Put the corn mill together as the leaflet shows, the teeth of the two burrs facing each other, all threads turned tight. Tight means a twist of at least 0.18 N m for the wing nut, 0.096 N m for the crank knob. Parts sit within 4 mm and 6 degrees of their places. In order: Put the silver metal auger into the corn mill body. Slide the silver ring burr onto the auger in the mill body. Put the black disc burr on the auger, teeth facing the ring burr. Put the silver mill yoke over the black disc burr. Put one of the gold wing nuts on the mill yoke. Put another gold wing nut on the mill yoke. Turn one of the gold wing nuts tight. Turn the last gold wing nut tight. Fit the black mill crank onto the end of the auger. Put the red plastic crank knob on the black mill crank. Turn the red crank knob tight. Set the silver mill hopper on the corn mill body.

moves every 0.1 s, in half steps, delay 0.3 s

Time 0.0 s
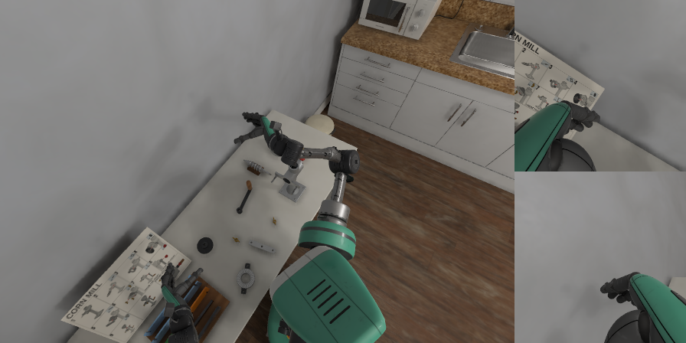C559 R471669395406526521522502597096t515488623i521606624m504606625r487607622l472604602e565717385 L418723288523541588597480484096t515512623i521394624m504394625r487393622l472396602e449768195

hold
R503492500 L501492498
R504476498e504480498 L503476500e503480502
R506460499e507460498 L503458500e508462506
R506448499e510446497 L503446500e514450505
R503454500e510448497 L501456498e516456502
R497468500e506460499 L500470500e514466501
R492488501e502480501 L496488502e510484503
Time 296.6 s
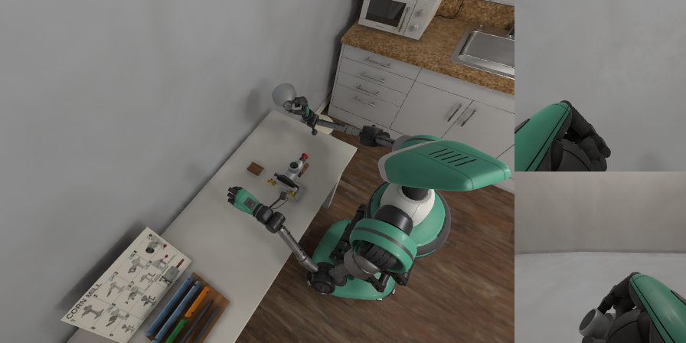C559 R519737485409461487540408500018t518524624i515568625m506545562r490543556l478542550e615758446 L455733366439553559552583479000t521456580i517452624m506456575r490460566l478461559e543783289

R495482474535520506500
R496482472534520505500
R494484468533520502500
R493482465533522499500
R493484462533522499500
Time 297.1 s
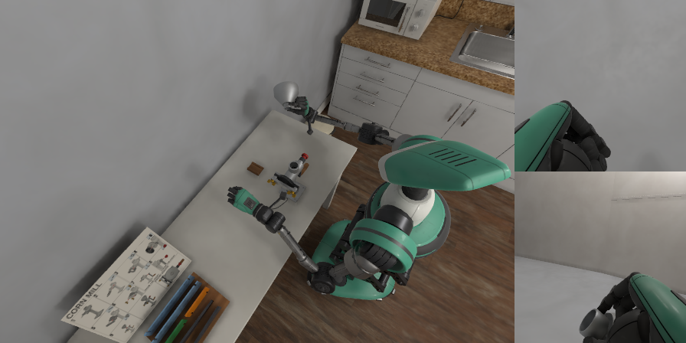C559 R518732480409459490542417464018t516524624i515568625m506545562r490543556l478542550e613755447 L455733366439553559552583479000t521456580i517452624m506456575r490460566l478461559e543783289

R494484458531524498500
R493482455530524497500e551498518
R493482452529526494500t497530490i505471489
R492482450529526494500
R492480447529528494500
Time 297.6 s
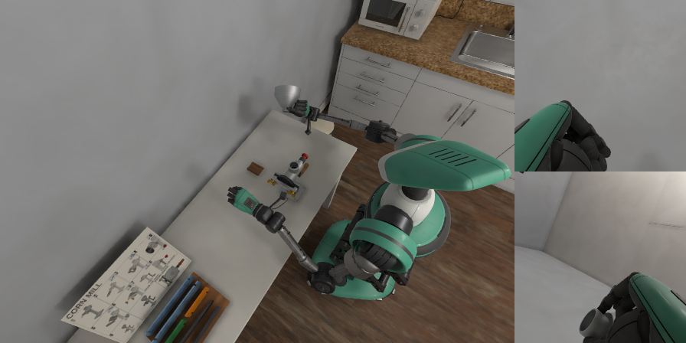C559 R515729471408462497530430435018t516524624i515568625m506545562r490543556l478542550e623756450 L455733366439553559552583479000t521456580i517452624m506456575r490460566l478461559e543783289

R493478445528528493500
R494476444526528492500
R496476442524528491500
R494474441524528491500
R495474439524528491500
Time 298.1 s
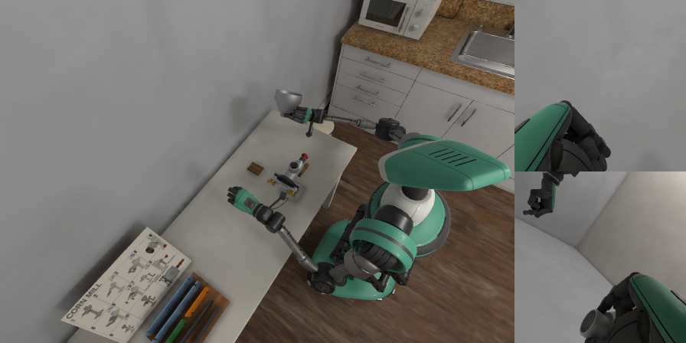C559 R513724459406467512508447416018t514524624i515568625m506545562r490543556l478542550e635756453 L455733366439553559552583479000t521456580i517452624m506456575r490460566l478461559e543783289

R496472438524530491500
R496470435524530491500
R496470435524530491500
R498468436523528489500t503530489
R498468436523530489500
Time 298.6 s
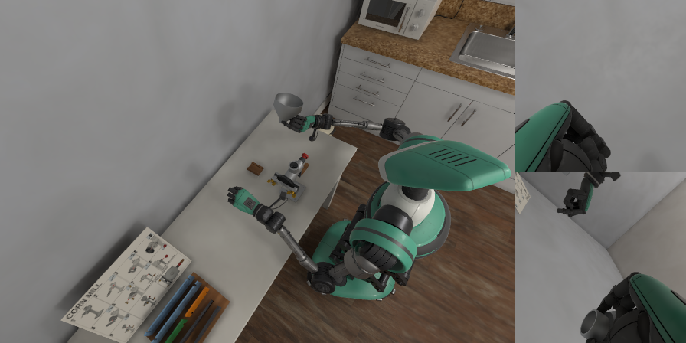C559 R511718444409471530481466408018t512524624i515568625m506545562r490543556l478542550e642757453 L455733366439553559552583479000t521456580i517452624m506456575r490460566l478461559e543783289

R498464436523530489500e462496497
R499464434524530491500e451494496
R502462434524528491500
R502466440523526492500
R501476461515518494500
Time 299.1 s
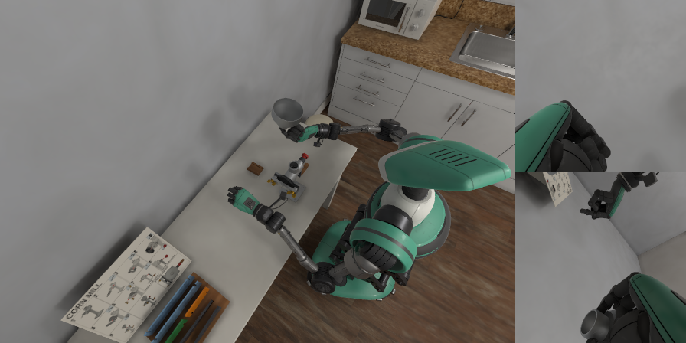C559 R510712431416471546457484411018t512524624i515568625m506545562r490543556l478542550e636757453 L455733366439553559552583479000t521456580i517452624m506456575r490460566l478461559e543783289

R501490486t504529490
hold
hold
hold
Rt505530490
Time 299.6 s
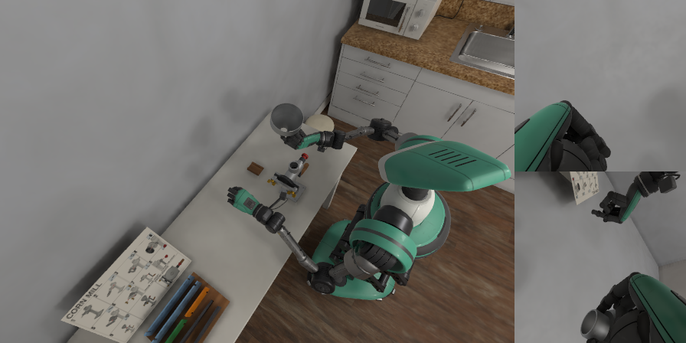C559 R510705419423469556441500419017t512524624i515568625m506545562r490543556l478542550e625755452 L455733366439553559552583479000t521456580i517452624m506456575r490460566l478461559e543783289

B499500500
B491503499
R501498498 B476507498
B461512497
B451514497
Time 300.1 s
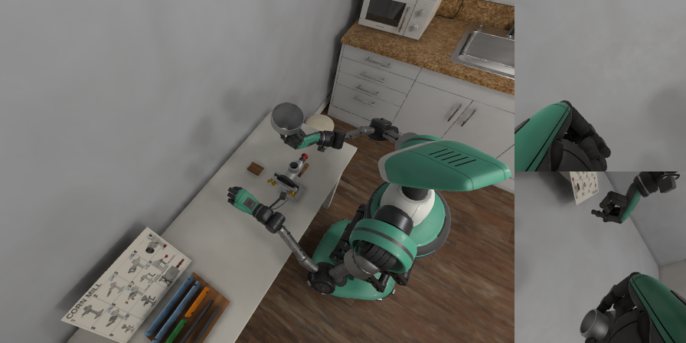C559 R510705419423469556441500419018t514524624i515568625m506545562r490543556l478542550e625754452 L455733366439553559552583479000t521456580i517452624m506456575r490460566l478461559e543783289

B451515497
B459512497
B475508498
hold
hold
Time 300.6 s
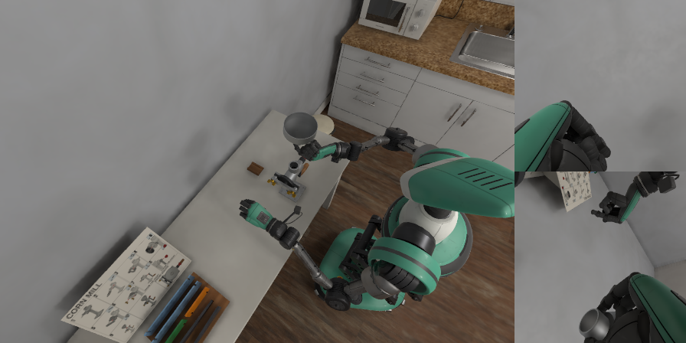C559 R525704402424468556441500420018t515524624i515568625m506545562r490543556l478542550e638755437 L469732349439552560551583479000t521456580i517452624m506456575r490460566l478461559e554783274

hold
hold
hold
hold
hold
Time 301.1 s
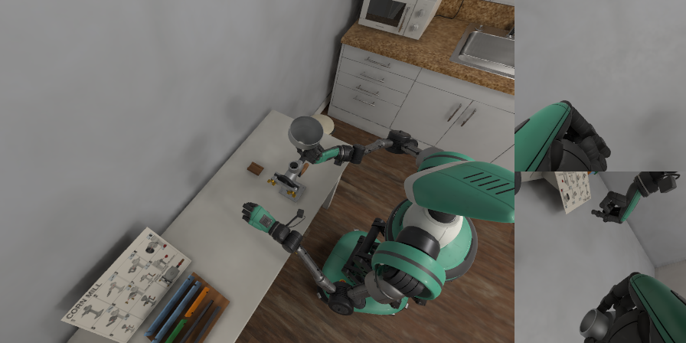C559 R525706402424469557440500420018t515524624i515568625m506545562r490543556l478542550e642755432 L470734349440553559552583478000t521456580i517452624m506456575r490460566l478461559e558783270

hold
hold
hold
R500520500
R496546502
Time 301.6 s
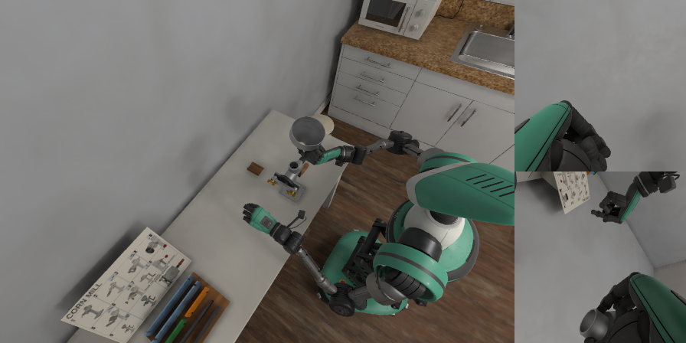C559 R526705400424469557440500420018t515524624i515568625m506545562r490543556l478542550e642755431 L470733348439553559552583479000t521456580i517452624m506456575r490460566l478461559e558783269

R487576508
R482588511
R479600515
R482602511
R486604509
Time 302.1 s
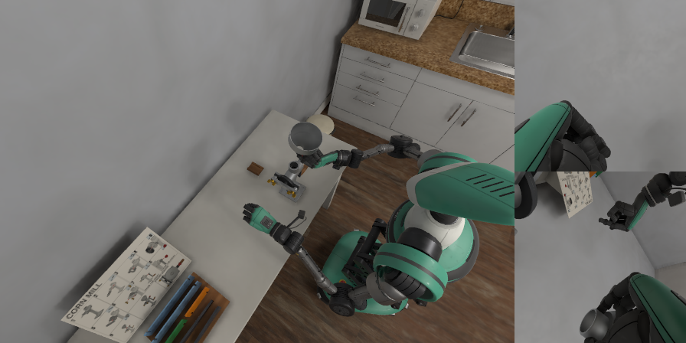C559 R525716401424469557440500420018t515524624i515568625m506545562r490543556l478542550e644760429 L471733348439553559551583479000t521456580i517452624m506456575r490460566l478461559e558783269

R491596506
R496564502
hold
hold
hold
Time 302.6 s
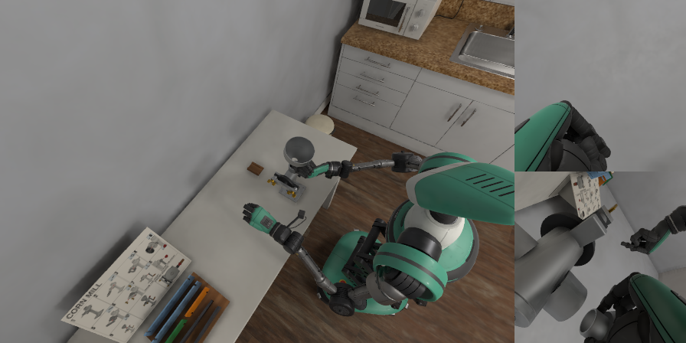C559 R521741404424469557440500420018t515524624i515568625m506545562r490543556l478542550e651775417 L471733348439553559552583479000t521456580i517452624m506456575r490460566l478461559e558783269

R500498500
R500504500
R500514497
R501516496
hold
hold
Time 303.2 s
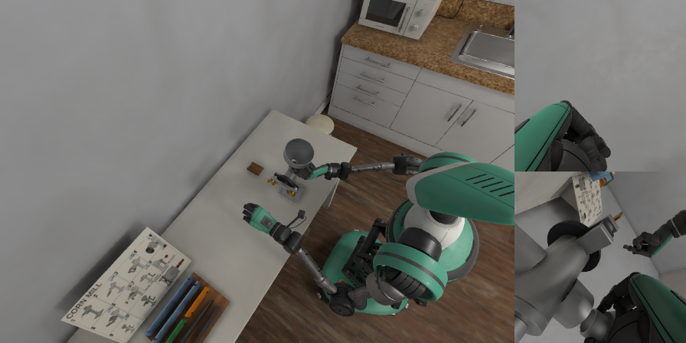C559 R521743404424469557440500420018t515524624i515568625m506545562r490543556l478542550e651778414 L471733348439553559551583479000t521456580i517452624m506456575r490460566l478461559e558783269

hold
hold
R500498500
hold
R500496500
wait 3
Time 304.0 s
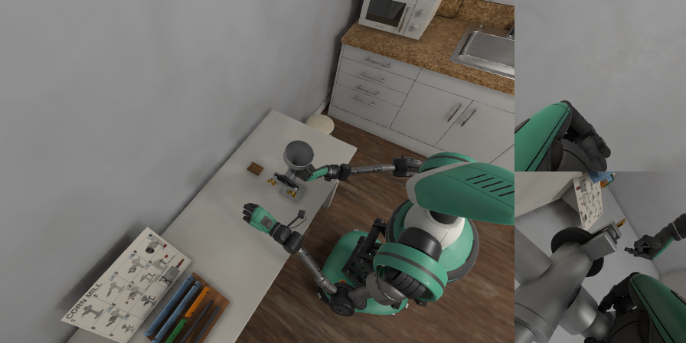C559 R521745404424469557440500420018t515524624i515568625m506545562r490543556l478542550e652779412 L471733348439553559551583479000t521456580i517452624m506456575r490460566l478461559e558783269

R501500498
R501506498
R501510498
R503510500
R503510500
R500510500
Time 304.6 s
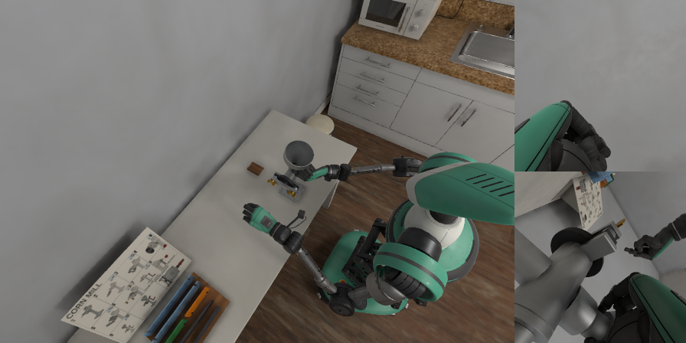C559 R521745404424469557440500420018t515524624i515568625m506545562r490543556l478542550e652779412 L471733348439553559551583479000t521456580i517452624m506456575r490460566l478461559e558783269

R500510500
R500510500
R501510498
hold
R501498498
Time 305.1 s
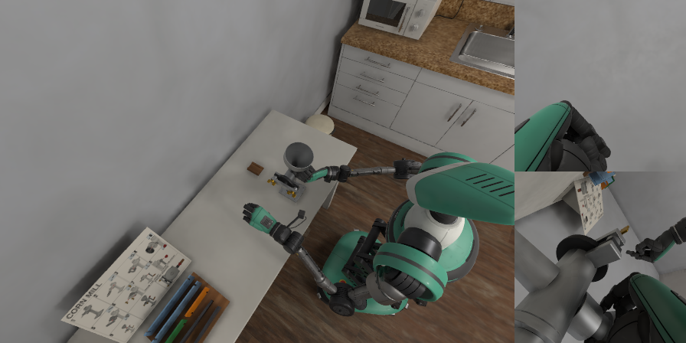C559 R521749404424469557440500420018t515524624i515568625m506545562r490543556l478542550e653781410 L471733348439553559551583479000t521456580i517452624m506456575r490460566l478461559e558783269

hold
hold
hold
hold
hold
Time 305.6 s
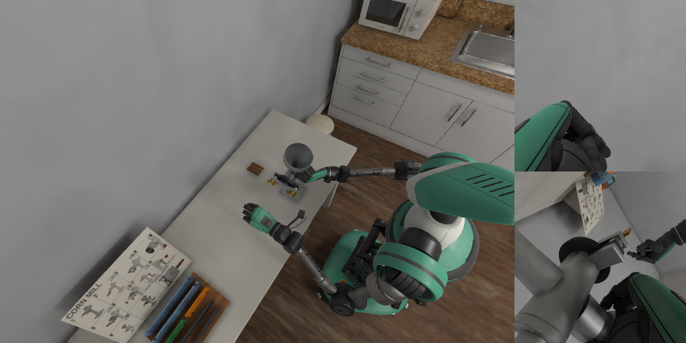C559 R521749404424469557440500420018t514524624i515568625m506545562r490543556l478542550e653782409 L471733348439553559551583479000t521456580i517452624m506456575r490460566l478461559e558783269

hold
R502498497498500499500
R502496497496500495500
R502498497493500492500
R503502500493498492500
R504504498495498494500
R502504497498500496500
R501498498502500501500
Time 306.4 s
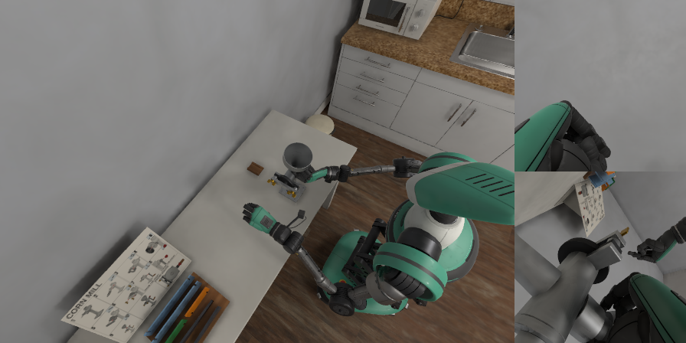C559 R520750404423473558440500420018t514524624i515568625m506545562r490543556l478542550e653780412 L470733348439553559551583479000t521456580i517452624m506456575r490460566l478461559e558783269

hold
Rt505530490i504472490
hold
hold
hold
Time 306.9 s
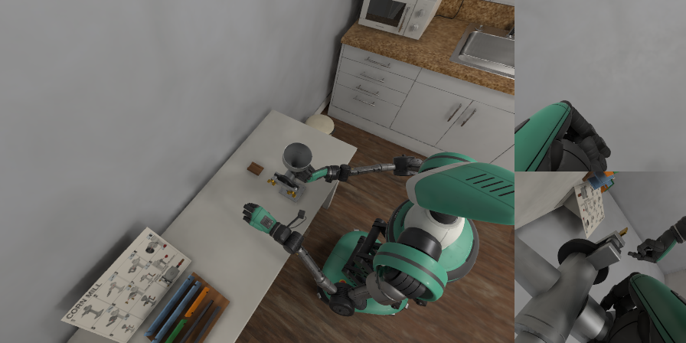C559 R520750404422474557441500419018t514524624i515568625m506545562r490543556l478542550e653779413 L471733348439553559551583479000t521456580i517452624m506456575r490460566l478461559e558783269

R502500497t502520495i503481495
Rt501505499i501495499
R502500497500500503500t500499500i500501500
Rt500499500i500502500
Rt500499500i500502500
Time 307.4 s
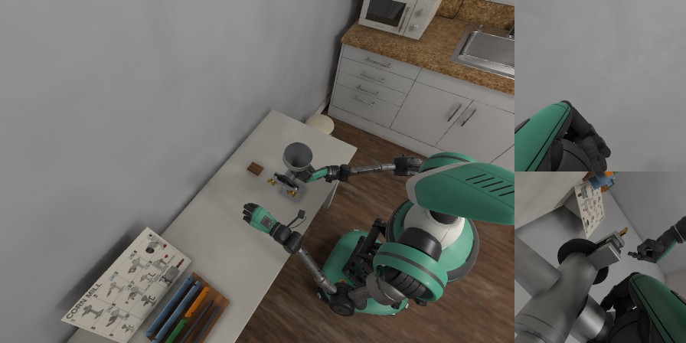C559 R521750404422474557441500419018t514523624i514569625m506545562r490543556l478542550e653779413 L471733348439553559551583479000t521456580i517452624m506456575r490460566l478461559e558783269

Rt501498500i500502500
Rt501494500i500507500m500499503r500499502l500499501
Rt501488500i500514500m500498507r500500504l501498505
Rt501481499i500522499m500498508r500499504l500498504
Rt500477498i501524498m500499507r500497504l501498506
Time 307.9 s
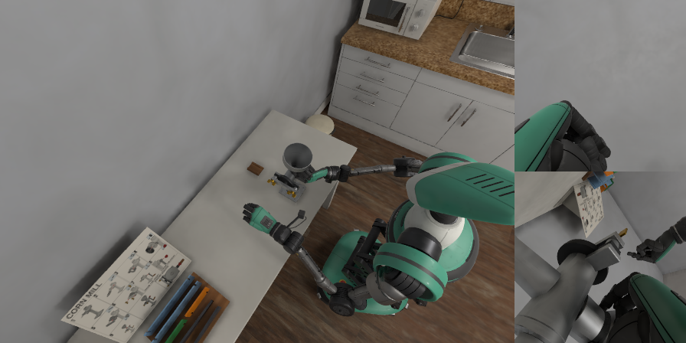C559 R521750403422473557441500419023t514520624i515571625m506545562r490543556l478542550e653780412 L471733348439553559551583479000t521456580i517452624m506456575r490460566l478461559e558783269

Rt500487499i501512499m500501505r500497505
Rt499497500i500502500l501500504
Ri500496501m500501502l500500502
Rt500503501r500500502
R503500500m500500501r500501501l500500501
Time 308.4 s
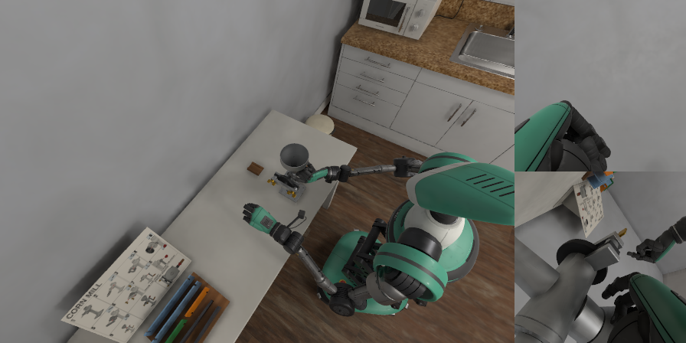C559 R521750403422473557441500419059t515496623i516597624m506543572r490539563l479539557e653780412 L471733348439553559551583479000t521456580i517452624m506456575r490460566l478461559e558783269

R504500498r500501501
R508500496t500501500r500501501
R509500494
R510502493
R510502493
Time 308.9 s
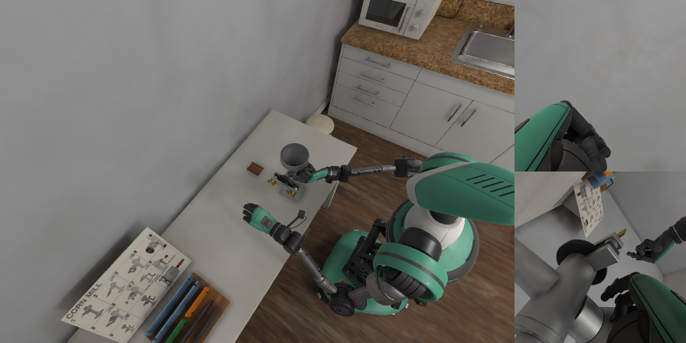C559 R521750403422473557441500419054t515500624i515594625m506544574r490540566l478539559e653780412 L471733348439553559551583479000t521456580i517452624m506456575r490460566l478461559e558783269

R512502491
R514500491
R516502489
R520500487
R526498482
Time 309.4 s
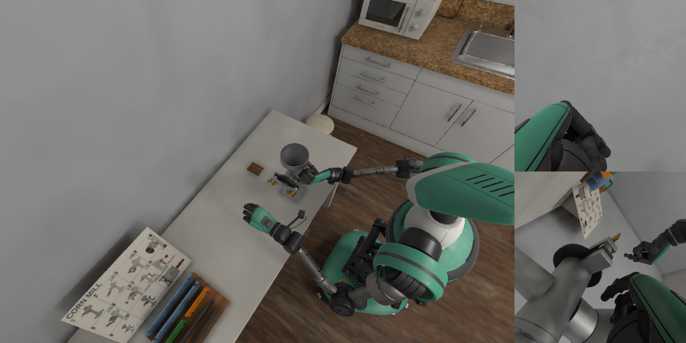C559 R524750401422473557441500419053t515501624i515594625m506544574r490540566l478539560e655780411 L471733348439553559551583479000t521456580i517452624m506456575r490460566l478461559e558783269

R538492476
R549484467
R557478460
R558476458
R552480464
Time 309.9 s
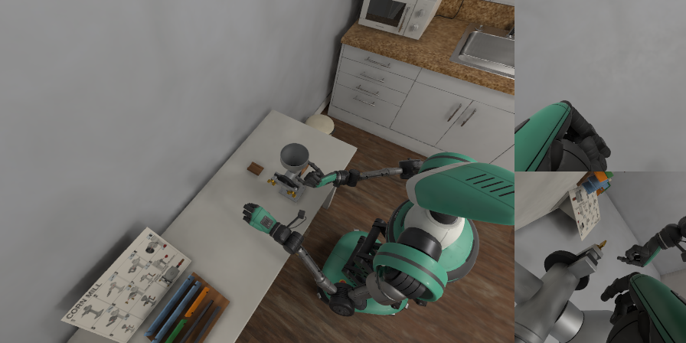C559 R531750396422473557441500419053t515501624i515594625m506544574r490540566l478539560e660782410 L471733348439553559551583479000t521456580i517452624m506456575r490460566l478461559e558783269

R540484473
R521492485
hold
hold
hold
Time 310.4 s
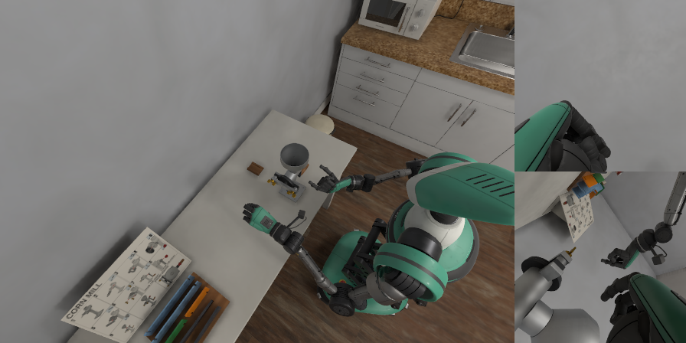C559 R542745388422473557441500419053t515501624i515594625m506544574r490540566l478539560e669781409 L471733348439553560551583479000t521456580i517452624m506456575r490460566l478461559e558783269

hold
hold
hold
hold
hold
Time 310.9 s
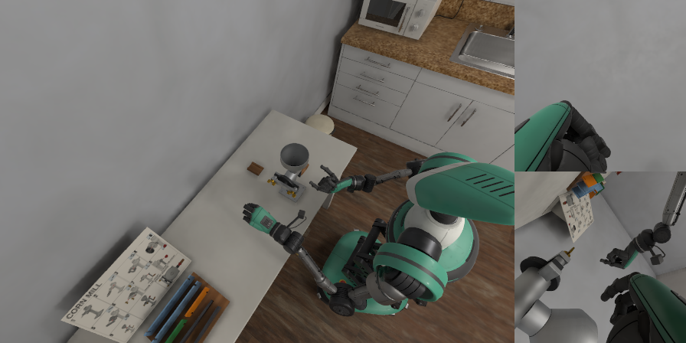C559 R543745387422473557441500419053t515501624i515594625m506544574r490540566l478539560e669782409 L471733348439553559551583479000t521456580i517452624m506456575r490460566l478461559e558783269

hold
hold
hold
hold
hold
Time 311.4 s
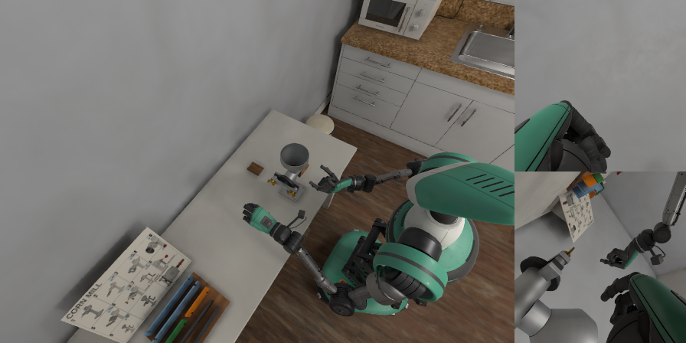C559 R543745387422473557441500419053t515501624i515594625m506544574r490540566l478539560e669782409 L471733348439553559551583479000t521456580i517452624m506456575r490460566l478461559e558783269

done
